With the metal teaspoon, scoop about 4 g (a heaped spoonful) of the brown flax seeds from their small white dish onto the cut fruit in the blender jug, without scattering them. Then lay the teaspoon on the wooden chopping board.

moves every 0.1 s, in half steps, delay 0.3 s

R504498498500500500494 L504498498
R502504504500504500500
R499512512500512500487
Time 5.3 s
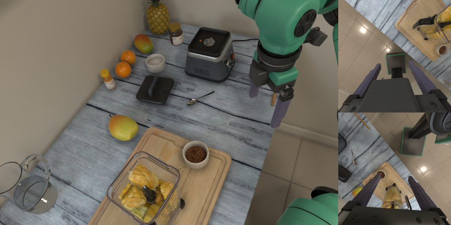C552 R539621339500600500530500405080e590588383 L515621255500600500470500595080e578575218

R493524529500524498500
R488540547500538498494
R482554565500552498500e531516507
R481562579498562498493e538506500
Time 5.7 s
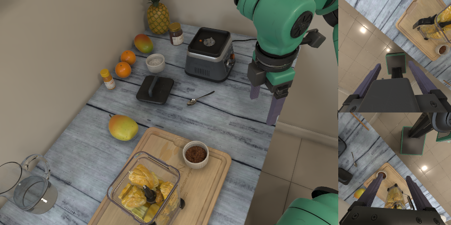C552 R538623341501600500524500403067e590589383 L515621255500600500470500595080e578575218

R478566584498566498500e532502497
R476566586498568498494
R476566588498568498500
R475566590498568498494
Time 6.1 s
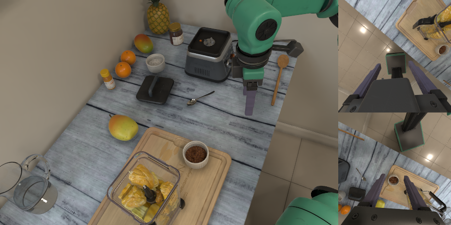C552 R534636356503600497482498402054e596593385 L515621255500600500470500595080e578575218

R475566592500568498500
R475566592500570500494
R475566590498570502500
R473564590498570502500
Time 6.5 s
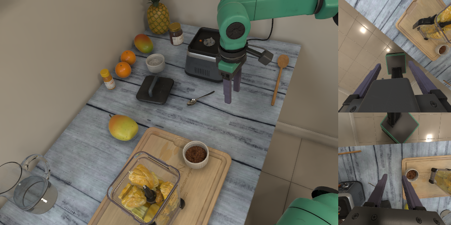C552 R528652376503600493436496423042e599594385 L515621255500600500470500595080e578576218

R474564588498570502500
R474566586498572502500
R476564582498572504500 L502500498
R477564578500572504500
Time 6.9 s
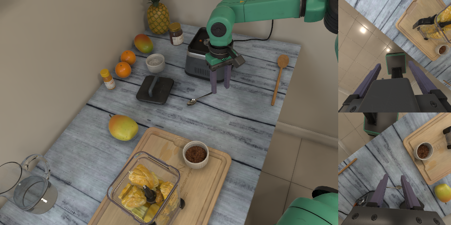C552 R522667396499599489406496467036e594597387 L515621255500600500470500595080e578576218

R479564574500572504500
R480564568499572506500
R482564561499572506500
R485562553499572506500
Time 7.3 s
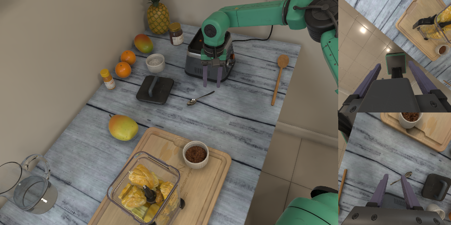C552 R517682414493599488402495521036e586604389 L515621255500600500470500595080e578576218

R488558539501568506500
R492552525501562506500
R495540516502548504500
R497526506502532504500
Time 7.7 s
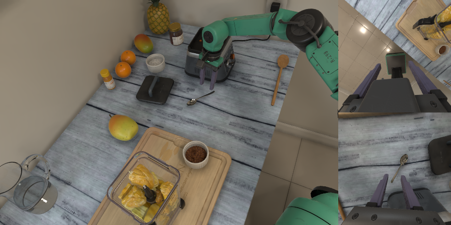C552 R513697427485599493428494569036e578612390 L515621255500600500470500595080e578576218

R500512500502516502500
R502502500500506502500
hold
hold
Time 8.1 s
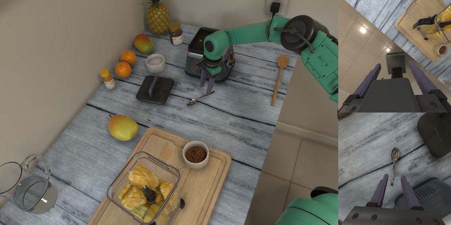C552 R512705429481598499453492588036e576615389 L515621255500600500470500595080e578576218

hold
hold
R502496498
R504494496
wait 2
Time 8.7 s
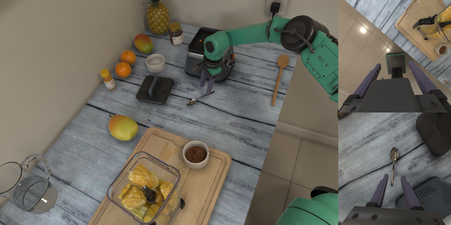C552 R512705430481598499454492588036e576616389 L515621255500600500470500595080e578576218

hold
R502504496500500500496
R502514496500500500492
R502526496
R502534496502500500496
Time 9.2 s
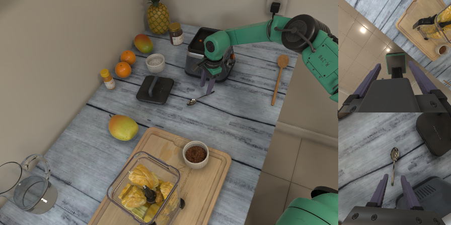C552 R512705429481598499454492588036e576615389 L515621255500600500470500595080e578576218

R504532498
R504524498500500500496
R502514498
R502510498
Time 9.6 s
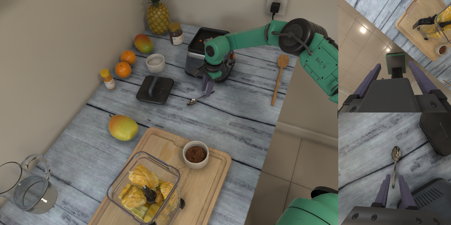C552 R512711429481598499454492588024e574617389 L515621255500600500470500595080e578576218

hold
hold
hold
hold
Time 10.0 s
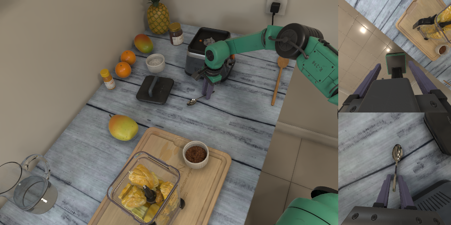C552 R512715429481598499454492588020e573620389 L515621255500600500470500595080e578576218

R502502500502500500496
R502500500502500500480
R502498500
R502498500
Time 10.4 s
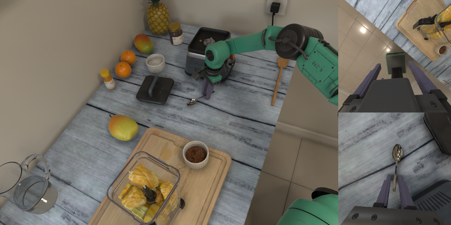C552 R512715429481598499454492588020e573620389 L515621255500600500470500595080e578576218

hold
hold
hold
R502496498
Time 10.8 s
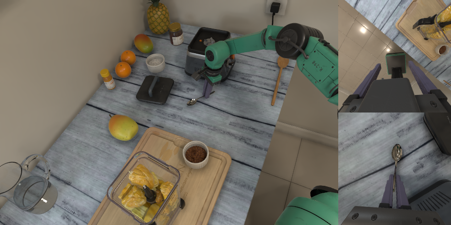C552 R512715429481598500454491588006e573619389 L515621255500600500470500595080e578576218

R502486496498500498500
R503472494498502498500
R503450484498506496500
R507430471495508489500
R509422451492514483500
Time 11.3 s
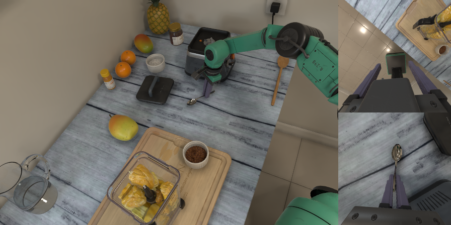C552 R512713429482598499454492589006e573619389 L515621255500600500470500595080e578576218

R509422430490520479500
R510430417488522477500
R509442408484524474500
R507454404484524476500e490500499
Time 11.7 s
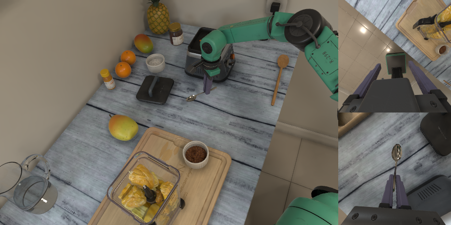C552 R513698421490599497462499592006e577612389 L515621255500600500470500595080e578576218

R507462402484524476500
R507468400482526478500
R505474400482528478500
R503478400482528480500
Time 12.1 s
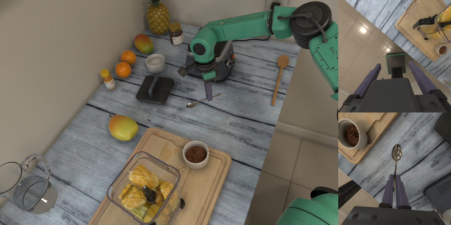C552 R514687401507599488480514597006e577607389 L515621255500600500470500595080e578575218

R503482402482526480500
R503486406482526482500
R503492408482528482500
R500496410481528484500
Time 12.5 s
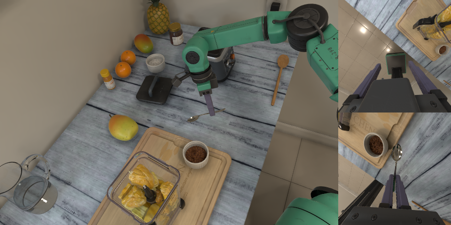C552 R515681380518594473503527596006e575608388 L515621255500600500470500595080e578575218

R500498416481528484500
R499504422481528486500
R498510432481528488500
R499512452485522491500
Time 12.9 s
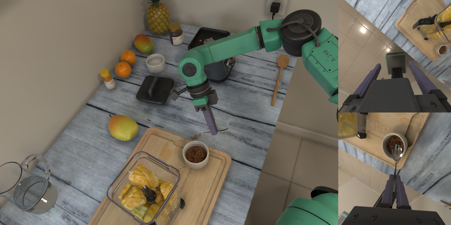C552 R515680360523587456527537589006e572611388 L515621255500600500470500595080e578575218

R499510472491516493500
R499506486
R503502494498502500500
hold
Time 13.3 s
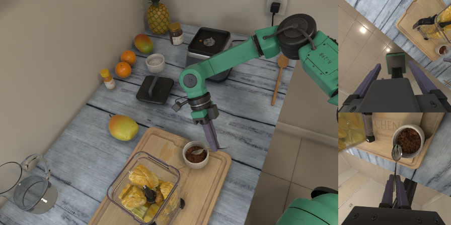C552 R514683347522578442546544577006e570614388 L515621255500600500470500595080e578575218

hold
hold
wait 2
R502498500
hold
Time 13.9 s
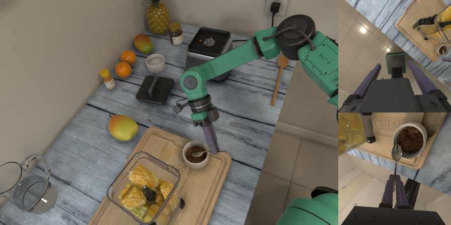C552 R514683346521577440548545575006e570614388 L515621255500600500470500595080e578575218

hold
R502502498496504500500
R500508496492506499500
R495514493484512499500
R491522493478516498500
R490530495478518500500
R490534497480518504500
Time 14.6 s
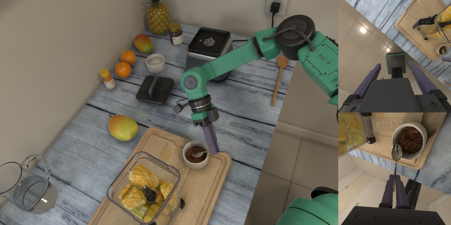C552 R513684346520575437550547573006e570615388 L515621255500600500470500595080e578575218

R492532503485512509500
R493526509493508511500
R494518518499504514500
R498512526503502512500
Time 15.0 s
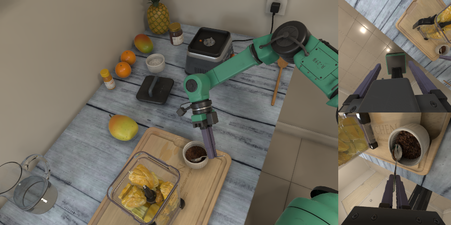C552 R511691345511563424559558557006e569618388 L515621255500600500470500595080e578575218

R505504529505498507500
R511500529510494501500
R514498525516490498500
R514498521522486496500
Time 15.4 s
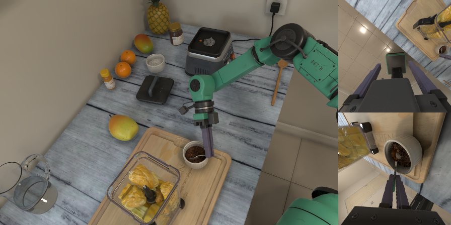C552 R509695349503562421555565553007e569619388 L515621255500600500470500595080e578575218

R515498513528484499500
R512500505532484503500
R510500503532484505500
R508500503531484507500
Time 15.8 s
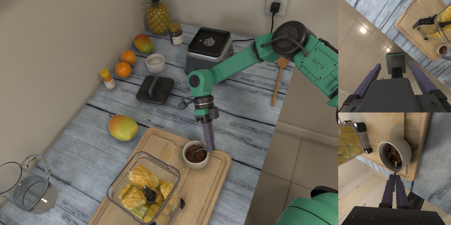C552 R511696355509570430551558564007e569618388 L515621255500600500470500595080e578575218

R508500501531484507500
R508500501531486507500
R506500501531488509500
R506502499531488511500e506494501
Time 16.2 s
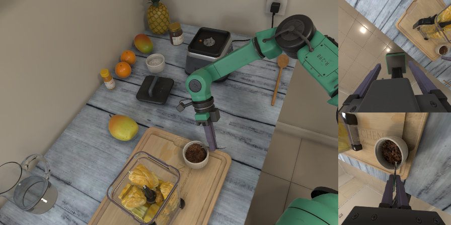C552 R513697356514586450540541582007e571614388 L515621255500600500470500595080e578575218

R506502497533488511500
R506502499533490513500
R504502498531494515500
R505502494528494519500
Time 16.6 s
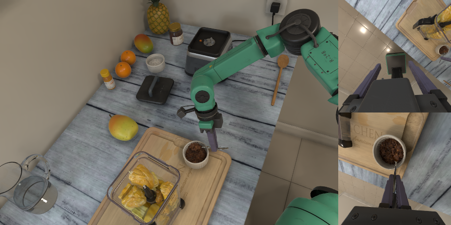C552 R514697356511596474529522593007e572611388 L515621255500600500470500595080e578576218

R505500490528496523500
R505498488526498525500
R503498488522498524500
R501496488518500524500
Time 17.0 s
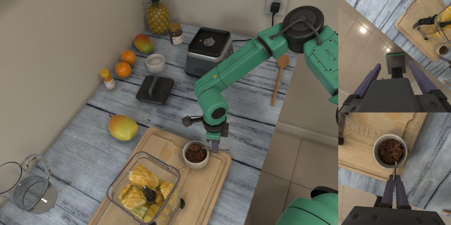C552 R515698356500600498522502597007e573608388 L515621255500600500470500595080e578576218

R499496490512500517500
R499496490507500511500
R497498486501500506500
R495498485
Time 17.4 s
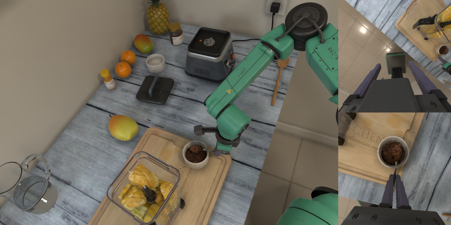C552 R515698353481597515522489597007e573607387 L515621255500600500470500595080e578576218

R505498507
R516498526
R508496505498500498500
R492494475494500495500
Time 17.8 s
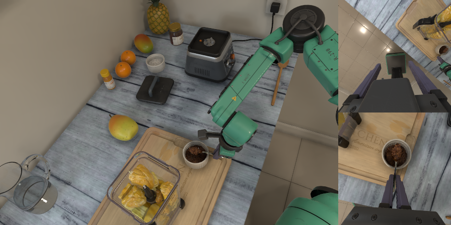C552 R514698351476595518523488597007e572608387 L515621255500600500470500595080e578576218

R494496483492500495500
R506496505492500497500
R507494511
R506496505
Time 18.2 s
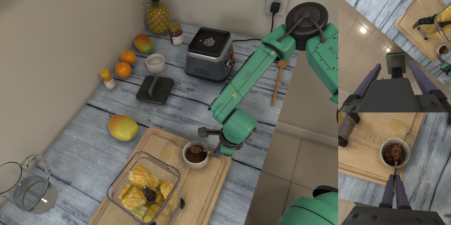C552 R514698351478596516523489597007e572607387 L515621255500600500470500595080e578576218

hold
hold
hold
hold
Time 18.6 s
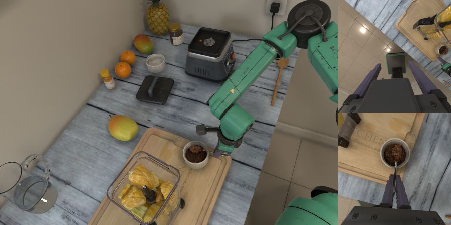C552 R515697352479597513523492597007e574605387 L515621255500600500470500595080e578576218

R504488500500498500500
R504480500500496500500
R502472500500496500500
R502466502500494500500
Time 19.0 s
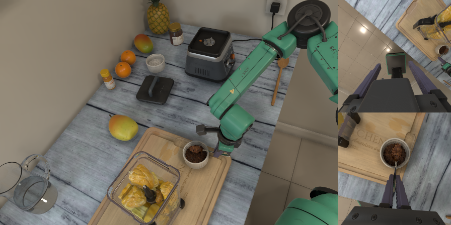C552 R515698352479597513523492597006e574605387 L515621255500600500470500595080e578576218

R500452502500490500500
R498440502500484500500
R494428501500480500500
R490418499500476500500e528490501
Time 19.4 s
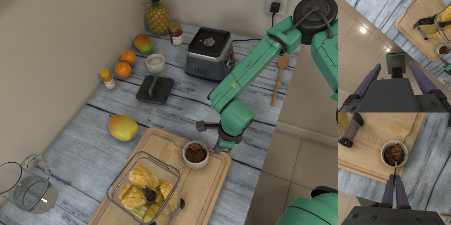C552 R515692353479597512519492598006e577601387 L515621255500600500470500595080e578576218

R484418497500472500500
R478426494500470500500
R474434494500470500500
R473440491500470500500
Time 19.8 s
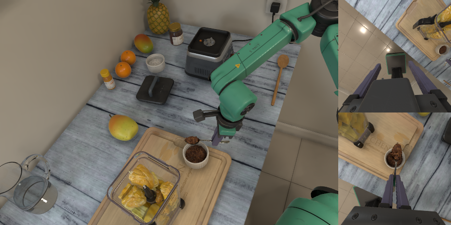C552 R513676353477597509504492600007e584597386 L515621255500600500470500595080e578576218

R471444489500470500500
R469450487500470500500
R465456487500470502500
R463460484502470502500
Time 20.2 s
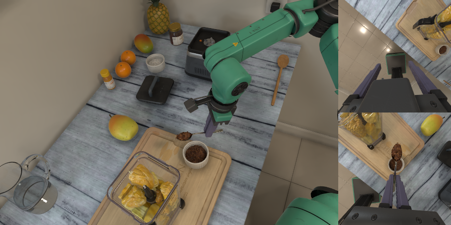C552 R507662352476597503481493598007e583598387 L515621255500600500470500595080e578576218

R467468485502474502500
R471476485502478500500e452544496
R473480487500480500500e457534492
R469480487498478500500e475478486
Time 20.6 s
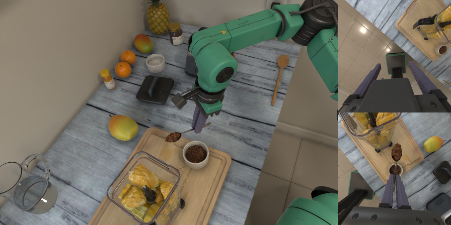C552 R499652349476597497458492591007e575604387 L515621255500600500470500595080e578575218

R462476480500474502500
R456476472500472504500
R451480469500470504500
R447484469500468502500
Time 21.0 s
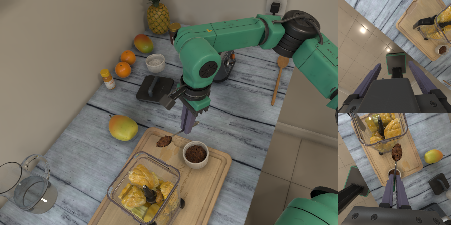C552 R492647347478597493444493582007e566607385 L514621255500600500470500595080e578575218

R445488469500470502500
R447494469500472504500
R453496469500476504500
R460496472498480502500
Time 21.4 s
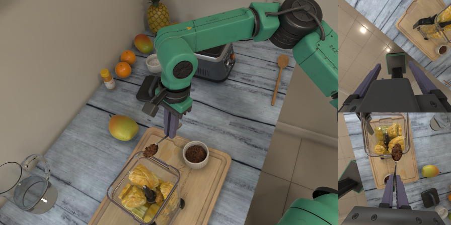C552 R481644341480597489426493567007e559594377 L515621255500600500470500595080e578575218

R470498475500484502500
R478500480502490504500
R483498486504492504500
R491494493509496507500
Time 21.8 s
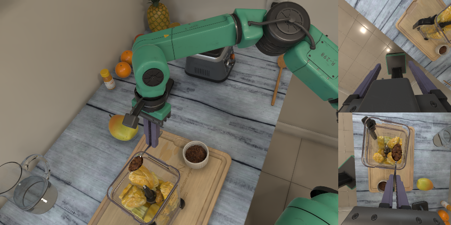C552 R470643335483597484415493552007e550591367 L515621255500600500470500595080e578575218

R498492498517500510500
R504492500515500507500
R504494498
hold
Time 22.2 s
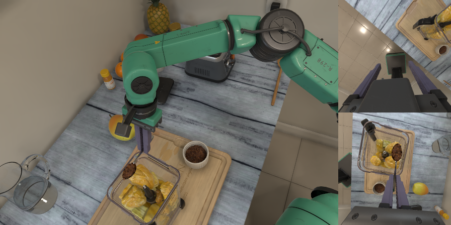C552 R466644332481597487412489547007e546590363 L515621255500600500470500595080e578575218

hold
hold
R504494498515500507500
R504490498529498513500
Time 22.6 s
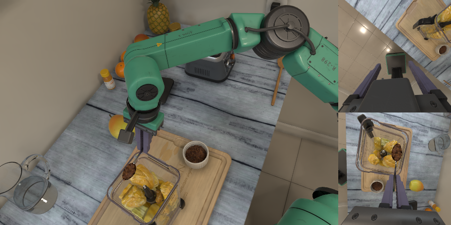C552 R466643332478597494413483546006e547588362 L515621255500600500470500595080e578575218

R504486498533496515500
R502486498533496515500e502480480
R500486498533496515500e498488482
R500488498533494515500e496490482
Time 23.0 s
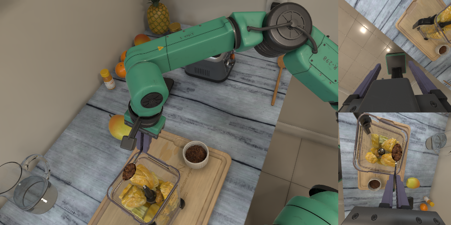C552 R466642333473596504413474543007e548585360 L515621255500600500470500595080e578575218

R500490498533492513500e496492482
R500488496531492513500e494492479
R501488494531490513500e494494481
R501488494531488513500e494498483
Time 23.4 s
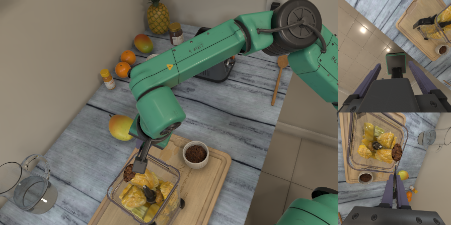C552 R465640332462589526416455530007e549581356 L515621255500600500470500595080e578575218

R501488494531488513500e492500483
R501488494531488513500e491500485
R501488494531486511500e491502487
R499490494531486511500e489504489
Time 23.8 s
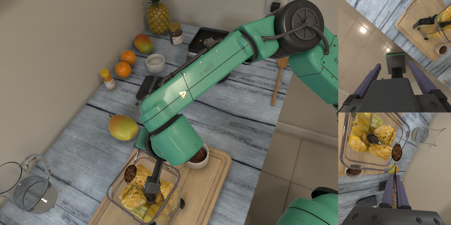C552 R465638332451576543420441511007e548580353 L515621255500600500470500595080e578575218

R499490492531484511500e489506491
R499490492531482511500e491506493
R499492492529482509500e492508495
R499490492527482509500e492510499
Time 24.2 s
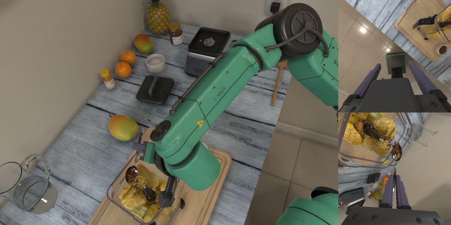C552 R464636331440559553426434488006e546580350 L515621255500600500470500595080e578575218

R499492492524484506500e492512503
R501494494520486506500e491514505
R501494494516490505500e493512507
R500496496510492503500
